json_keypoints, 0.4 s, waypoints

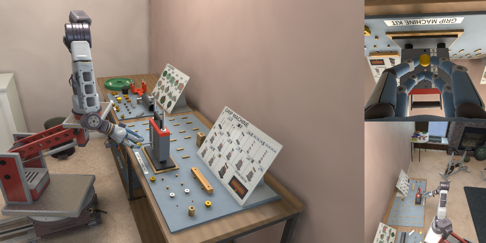R 646 -365 136, 76 31 -57, -38 92 0, 19, tips 18 -18 146, 18 17 146, -18 4 146, -18 -7 146. Base. Camera 830 -1467 798, 2 90 -44, 100 0 4
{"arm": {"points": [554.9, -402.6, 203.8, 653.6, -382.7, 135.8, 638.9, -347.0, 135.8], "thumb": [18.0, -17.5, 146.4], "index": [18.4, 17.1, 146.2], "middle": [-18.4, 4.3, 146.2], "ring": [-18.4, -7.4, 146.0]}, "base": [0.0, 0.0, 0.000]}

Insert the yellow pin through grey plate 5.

{"arm": {"points": [565.0, -398.9, 204.5, 660.1, -371.5, 135.7, 650.9, -349.7, 135.7], "thumb": [18.0, -11.3, 144.3], "index": [18.4, 8.1, 143.2], "middle": [-18.4, -4.1, 142.1], "ring": [-18.4, 0.1, 142.8]}, "base": [-0.1, 0.1, 0.000]}
